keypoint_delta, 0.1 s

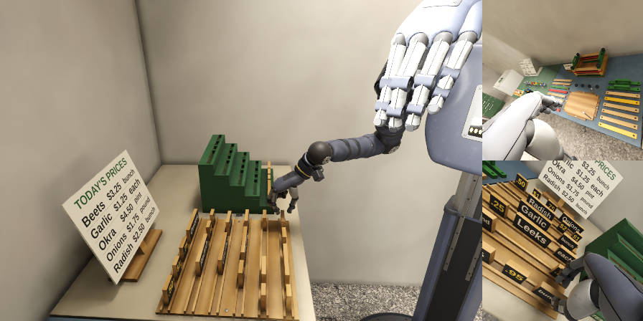R 122 552 818, 0 100 0, -100 0 8, 22, tips 15 28 125, 24 65 126, 7 66 125, -10 40 66, -21 40 59. L 202 97 361, 0 100 0, 72 0 69, 96, tips 15 12 123, 21 -106 124, 4 -106 125, -13 -107 122, -28 -104 102. Base. Camera 633, -1 41 91, 100 3 0

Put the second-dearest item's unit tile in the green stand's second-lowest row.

R499523502495500501505500500t500505500i500495500m500496500r500500499l499500499 L500500500 B500500500
